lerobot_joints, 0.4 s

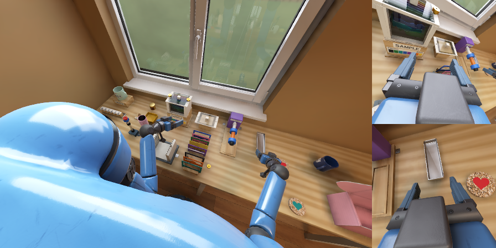R joints 9 7 87 18 -47 -23, 642 -252 73, 76 11 -65, 14 -99 0, 78. L joints 36 -9 122 48 -67 -31, 507 340 216, 88 -20 -43, -7 -95 29, 88. Torso joints 684. Base. Camera 96 35 842, 53 29 -79, 48 -88 0
{"right_j1.pos": 8.6, "right_j2.pos": 6.7, "right_j3.pos": 87.3, "right_j4.pos": 17.5, "right_j5.pos": -46.8, "right_j6.pos": -23.2, "right_grip.pos": 83, "left_j1.pos": 36.3, "left_j2.pos": -9.3, "left_j3.pos": 121.7, "left_j4.pos": 47.7, "left_j5.pos": -67.3, "left_j6.pos": -30.5, "left_grip.pos": 94, "t1.pos": 683.8, "forward.pos": 0.0, "left.pos": 0.0, "turn_left.pos": 0.0}

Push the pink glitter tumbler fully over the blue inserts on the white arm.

{"right_j1.pos": 8.7, "right_j2.pos": 6.7, "right_j3.pos": 87.3, "right_j4.pos": 17.6, "right_j5.pos": -46.8, "right_j6.pos": -23.2, "right_grip.pos": 83, "left_j1.pos": 51.9, "left_j2.pos": -6.9, "left_j3.pos": 113.7, "left_j4.pos": 65.0, "left_j5.pos": -70.8, "left_j6.pos": -12.0, "left_grip.pos": 94, "t1.pos": 683.8, "forward.pos": -0.1, "left.pos": 0.0, "turn_left.pos": 0.0}
